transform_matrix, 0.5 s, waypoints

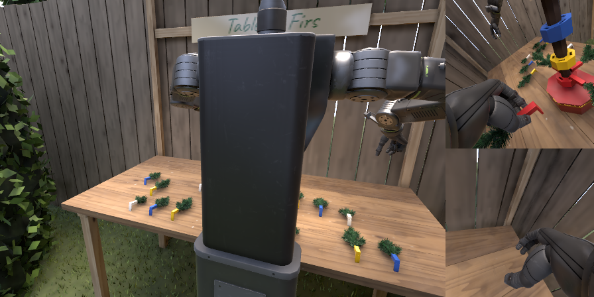R 482 -381 262, 23 19 -95, 63 -78 0, 45, tips 13 10 105, 20 68 105, 6 68 106, -8 34 56, -18 33 50. L 543 199 202, -16 0 -99, 1 100 -1, 7, tips 14 -27 105, 21 -46 106, 5 -46 105, -8 -36 47, -18 -35 42. Base. Camera -555 -104 541, 90 33 -29, 34 -94 0
right matrix: 0.742 0.628 0.234 0.482 0.598 -0.778 0.193 -0.381 0.303 -0.003 -0.953 0.262; gripper: 0.045; thumb: 0.013 0.010 0.105; index: 0.020 0.068 0.105; middle: 0.006 0.068 0.106; ring: -0.008 0.034 0.056; little: -0.018 0.033 0.050
left matrix: -0.988 0.008 -0.157 0.543 0.009 1.000 -0.004 0.199 0.157 -0.006 -0.988 0.202; gripper: 0.007; thumb: 0.014 -0.027 0.105; index: 0.021 -0.046 0.106; middle: 0.005 -0.046 0.105; ring: -0.008 -0.036 0.047; little: -0.018 -0.035 0.042
base: 0.000 0.000 0.000

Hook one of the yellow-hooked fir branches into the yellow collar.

right matrix: 0.620 0.761 0.190 0.481 0.722 -0.649 0.241 -0.360 0.307 -0.013 -0.952 0.248; thumb: 0.013 0.011 0.105; middle: 0.005 0.067 0.106; little: -0.017 0.033 0.050
left matrix: -0.988 0.008 -0.156 0.526 0.009 1.000 -0.004 0.177 0.156 -0.006 -0.988 0.197; gripper: 0.000; thumb: 0.017 -0.043 0.099; index: 0.018 -0.037 0.103; middle: 0.005 -0.040 0.101; ring: -0.009 -0.036 0.047
